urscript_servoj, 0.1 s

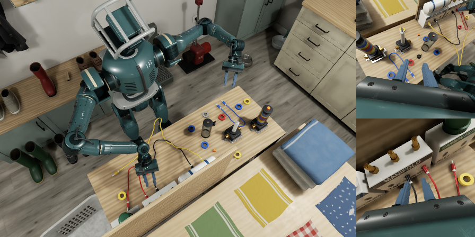R joints 97 40 -124 109 -140 68 111, 540 -226 96, 62 -23 -75, -35 -94 0, 29. L joints 113 107 -99 115 -66 73 -39, 366 415 266, 44 -47 -77, -72 -69 1, 35. Torso joints 486. Base. Camera 862 -261 1264, -42 27 -87, 57 82 -1
servoj([1.7013, 0.6894, -2.1724, 1.9066, -2.4507, 1.1830, 1.9287]) # right
rq_move(187) # right
servoj([1.9682, 1.8728, -1.7241, 2.0007, -1.1486, 1.2740, -0.6759]) # left
rq_move(174) # left
set_torso([0.486])
set_base([0.000, 0.000, 0.0000])

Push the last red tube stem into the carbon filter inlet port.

servoj([1.7017, 0.8052, -2.1985, 1.9146, -2.4917, 1.1576, 1.9133]) # right
servoj([1.9668, 1.8739, -1.7262, 2.0018, -1.1502, 1.2715, -0.6769]) # left
set_base([0.000, 0.000, -0.0001])
